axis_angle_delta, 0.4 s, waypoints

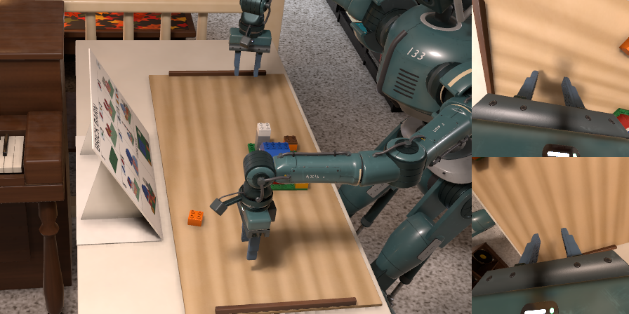R 416 -274 132, 0 0 -100, 96 -29 0, 42. L 615 324 62, 0 -1 -100, -13 -99 1, 48. Base. Camera 1134 1437 1189, -31 -75 -59, -94 32 9

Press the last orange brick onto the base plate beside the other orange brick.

right position: 0.0 0.1 0.0; rotation: 0.04 -0.92 -0.39 0.2
left position: 0.0 0.0 0.0
base: 0.3 3.0 -11.6
